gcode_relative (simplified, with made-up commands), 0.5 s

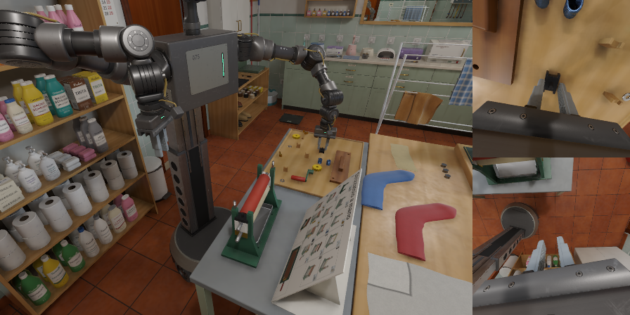R 349 -390 1230, 0 0 -100, 48 -88 0, 24. L 456 505 873, 0 0 -100, -92 -39 0, 27. Base. Camera 948 -690 1614, -58 60 -55, 73 69 -3

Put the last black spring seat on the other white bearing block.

T2 G91 G1 X-0.4 Y0.5 Z0.1 A0.0 B0.0 C0.0 S0.0
